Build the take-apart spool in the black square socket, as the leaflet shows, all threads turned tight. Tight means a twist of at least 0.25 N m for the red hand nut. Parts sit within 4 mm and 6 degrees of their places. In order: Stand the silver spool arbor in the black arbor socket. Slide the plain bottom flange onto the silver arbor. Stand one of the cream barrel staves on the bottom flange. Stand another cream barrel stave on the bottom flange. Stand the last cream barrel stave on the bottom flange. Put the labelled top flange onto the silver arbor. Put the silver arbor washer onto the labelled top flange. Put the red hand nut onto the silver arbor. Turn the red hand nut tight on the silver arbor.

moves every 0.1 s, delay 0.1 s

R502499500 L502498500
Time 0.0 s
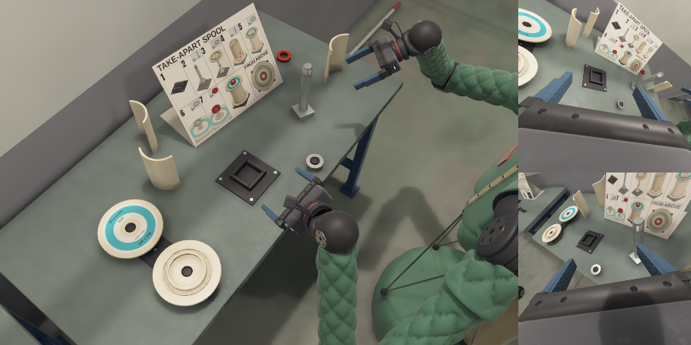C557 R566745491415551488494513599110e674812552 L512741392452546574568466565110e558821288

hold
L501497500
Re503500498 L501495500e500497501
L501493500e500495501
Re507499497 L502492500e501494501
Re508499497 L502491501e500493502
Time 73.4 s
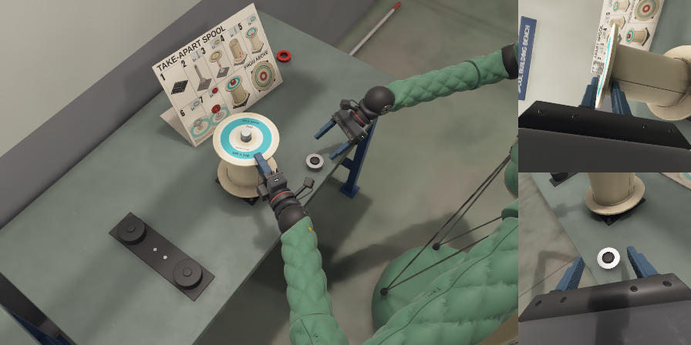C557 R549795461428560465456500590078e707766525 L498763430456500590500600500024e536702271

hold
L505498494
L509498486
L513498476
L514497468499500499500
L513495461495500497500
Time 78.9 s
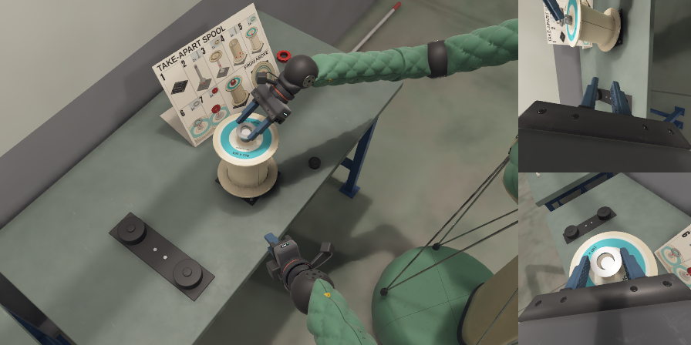C557 R489752445431560459449500586055e640754514 L505754363464556575525583450024e567645231

hold
hold
R500501501500500499500
R499504502501500498500
R500506502
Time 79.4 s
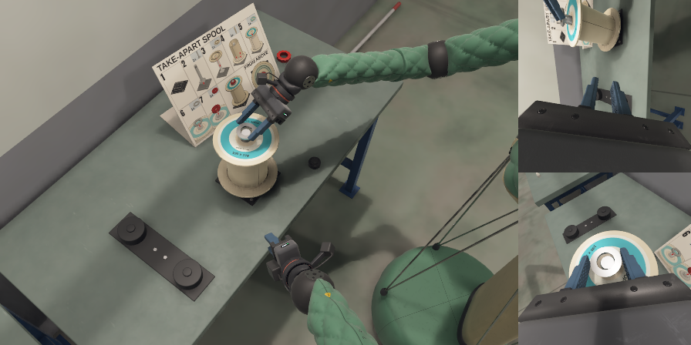C557 R489753445431560459449500586055e639754514 L505753363464556575525583450024e567645231

R501507501
R502509501
R502510501
R502509501
R501508500
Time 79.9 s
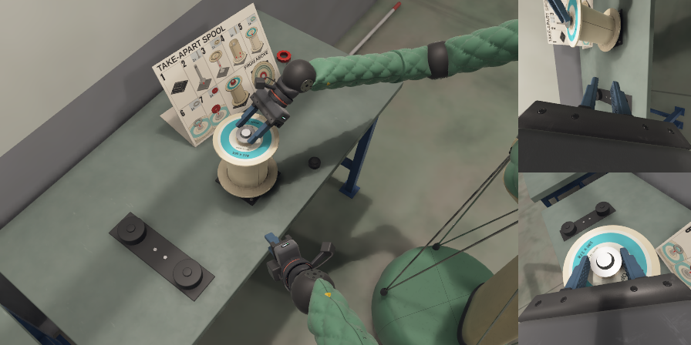C557 R488757445432561460449500586055e640754514 L505753363464556575525583450024e567645231

R501504500
hold
hold
R502500501500500500517
hold
hold
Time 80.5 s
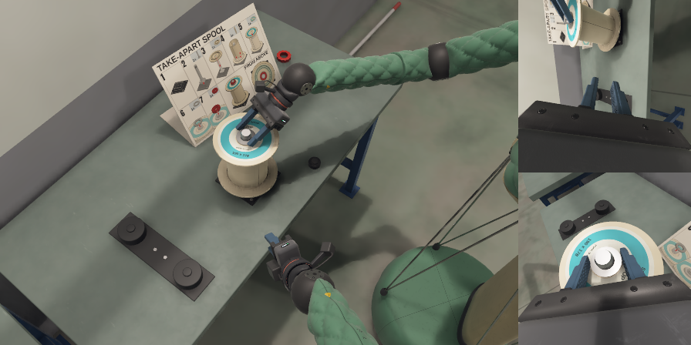C557 R488760446432561460449500586060e641755513 L505753363464556575525583450024e567645231

R501500500
hold
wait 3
R504492501
R507483504
R511471508
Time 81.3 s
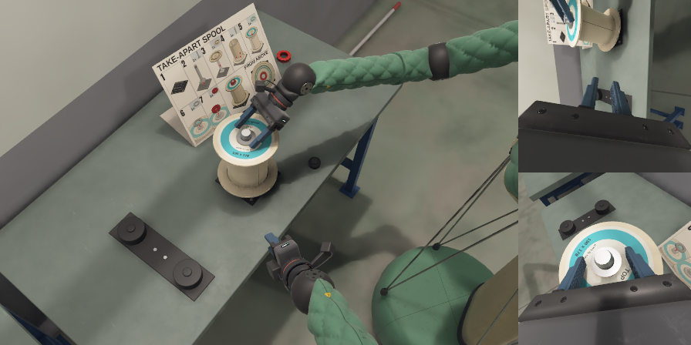C557 R489758446432561460449500586072e641755515 L505754363464556575525583450024e567646231

R514467514500501500500
R516476528500504500500
R517492542500506501503
R517503551499507501500
R516507555499507501500
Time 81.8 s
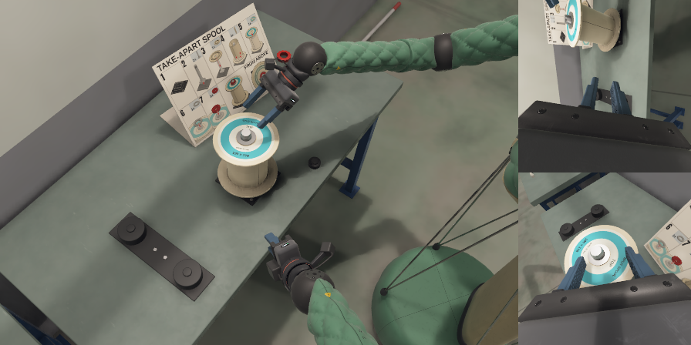C557 R495749457430561463453499588072e646753522 L505753363464556575525583450024e567645231

R516509554500507501500
R517511555500508501500
R516511552500508501500
R516511553500508501500
R516513554500508501500
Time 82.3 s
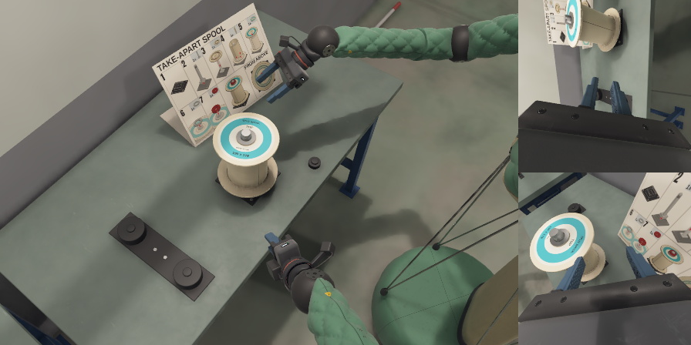C557 R504755488424560474467499594075e666753533 L505753364464556574525583450024e567646231

R516514554500507501500
R516517552500507501500
R515517552500508502500
R516519551500508502500
R516519551500507501503
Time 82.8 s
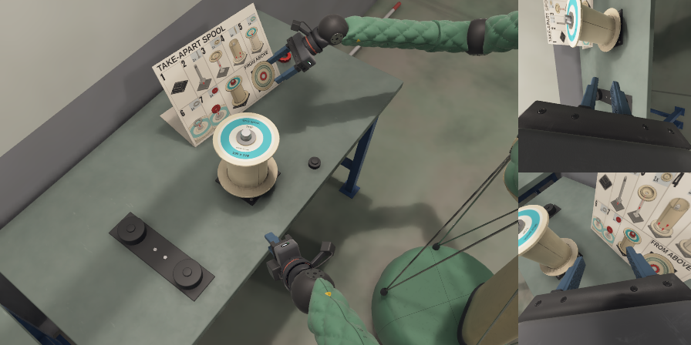C557 R511763515420558484480499598075e681753538 L505753364464556574525583450024e567646231

R516521550500507501500
R515523551500507501500
R515524549500507501500
R515525550500508501500
R515525547500507501500
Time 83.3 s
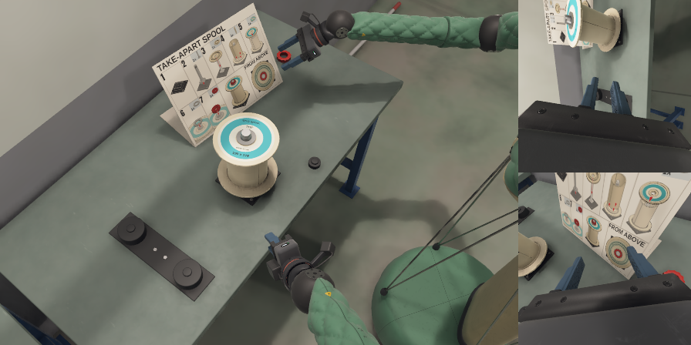C557 R519776542418557494492499600078e692752541 L505753364464556574525583450024e567646231

R515527548500507501500
R516527549500507501500
R516527549500507501500
R515525546500507501500
R514524544500507501500
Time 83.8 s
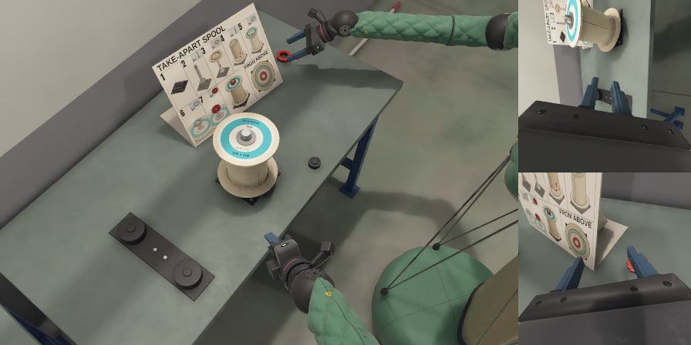C557 R526790566417555504504500600078e697752542 L505753364464556574525583450024e567646231

R511519534500505501500
R508512523500504501500
R504505511
hold
hold
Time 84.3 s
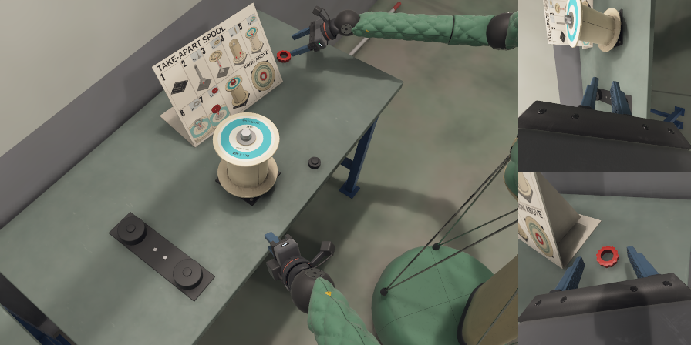C557 R530798579416554510511500599078e698752542 L505753364464556574525583450024e567646231

hold
hold
R497504501
R492509501
R487515501
R484518502500500499500
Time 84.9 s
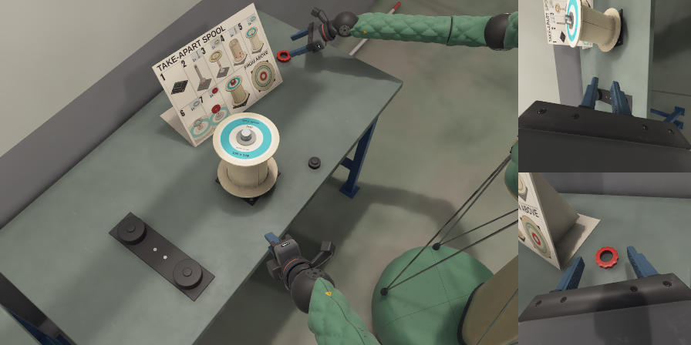C557 R527801579416554510511500599078e693752541 L505753364464556574525583450024e567646231

R486519502
R491518501
R497515501
R501512500
hold
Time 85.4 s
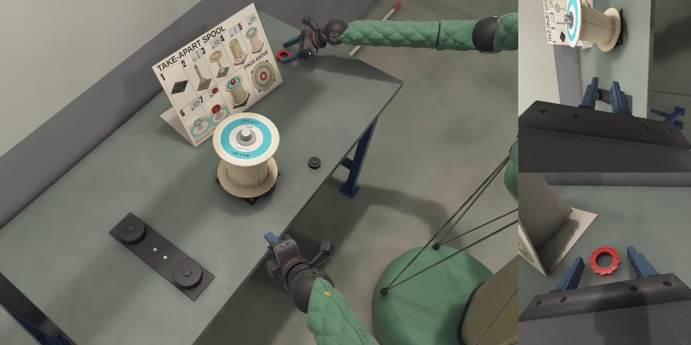C557 R522810580417555510511500599078e686753539 L505753364464556574525583450024e567646231

R502502500
hold
hold
R501498500
hold
hold
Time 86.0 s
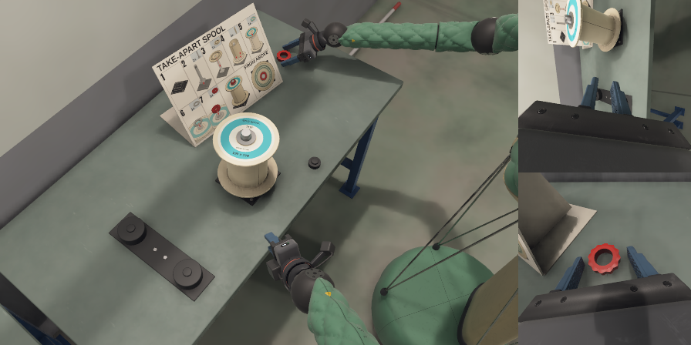C557 R522812580417555510511500599078e686753539 L505753364464556574525583450024e567646231

hold
R501499500500500500460
R501499500500500500460
R501498500500500501460
R502498500500500501460
R502499500500500500490
R501498500500500500490
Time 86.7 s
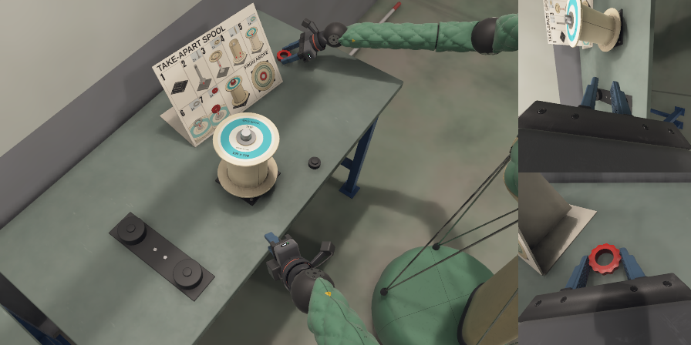C557 R522812580417555510511500599054e686753539 L505753364464556574525583450024e567646231

R501498500500500500490
hold
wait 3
R502490500
R503480498
R505468493500498500500
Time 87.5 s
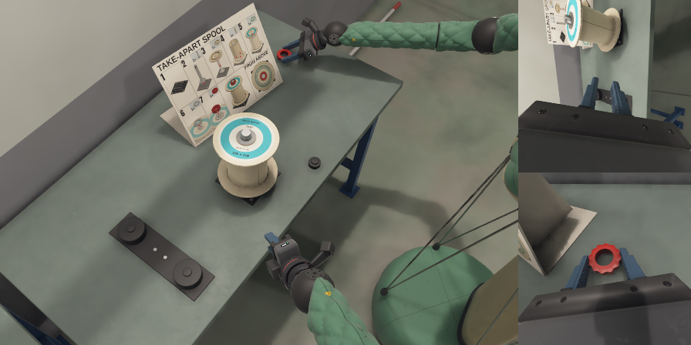C557 R522808580417555510511500599054e688753540 L505753364464556574525583450024e567646231

R507459486500496501500
R509454477500494501500e514488514
R511455468499492500500e515487515
R512456464499491500500
R512456463500490500500
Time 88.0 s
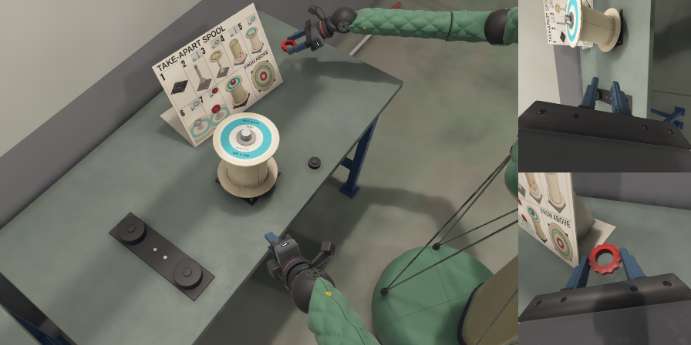C557 R527787567416555501501500600054e697748546 L505753364464556574525583450024e567646231

R511456461500489501500
R509459459499488500500
R505461455499487500500
R501463453500486500500
R496468450500486500500
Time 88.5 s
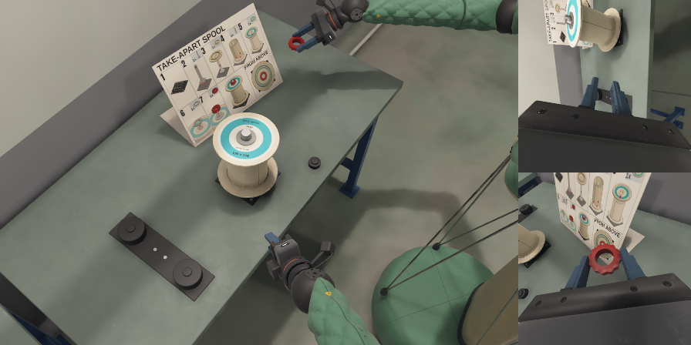C557 R530766546418555484480499598054e701742552 L505753364464556574525583450024e567646231

R492472447500485500500
R488477445499483500500
R485479445499483500500
R483482447500483500500
R482485447500483501500
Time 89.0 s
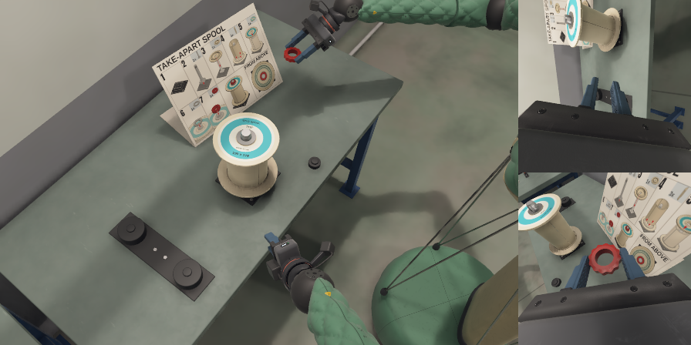C557 R523755518426555462454500589054e689740552 L505753364464556574525583450024e567646231

R481487447500482501500
R480489447499483500500
R478490448500483500500
R478493448500483500500
R478493450500483500500
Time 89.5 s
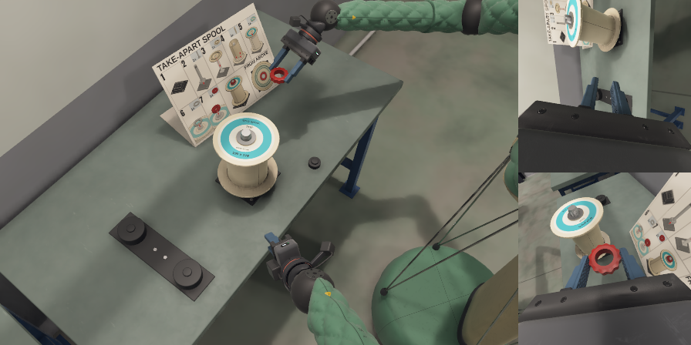C557 R511751490441555440429500570054e666741546 L505753364464556574525583450024e567646231

R478493449500483500500
R478493450500483500500
R478493448500483500500
R478493449500483500500
R479494449500483500500
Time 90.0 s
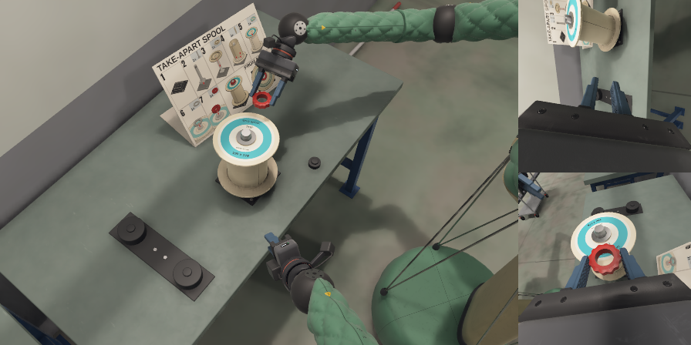C557 R498748463462555425411500545054e641738534 L505753364464556574525583450024e567646231

R479494451500484500500
R482498457500486500500e454492464
R489505473500491501500
R496511488
R501509500
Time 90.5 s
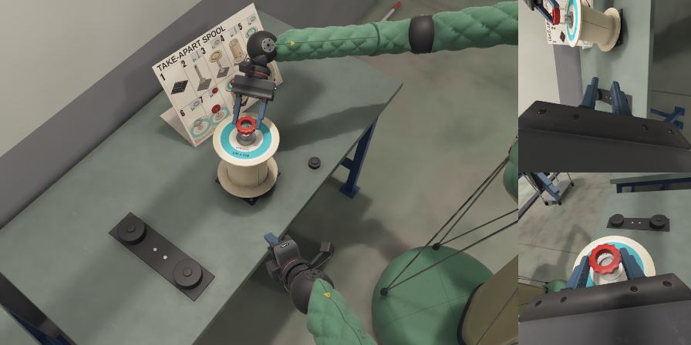C557 R490750445478555419403500526054e624736522 L505754363464556575525583450024e567645231

R502503501500500500500
hold
hold
hold
R501500500
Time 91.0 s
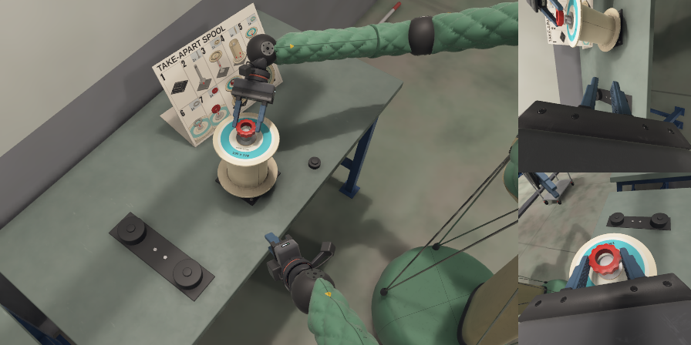C557 R490751445478555419403500526054e624736521 L505753364464556574525583450024e567645231

R501501501501500500500
R501503501502500499500
R501503501
R502504500500500500500
R502504500
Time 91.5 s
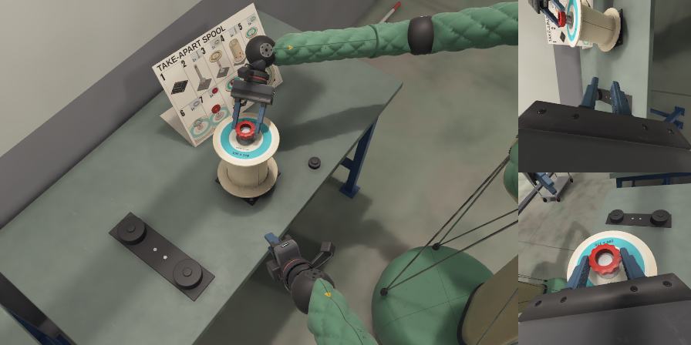C557 R490754445479556420403500526054e624736521 L505753364464556575525583450024e567645231

R501504500
R501505501
R501504501
R501498500
R501498501
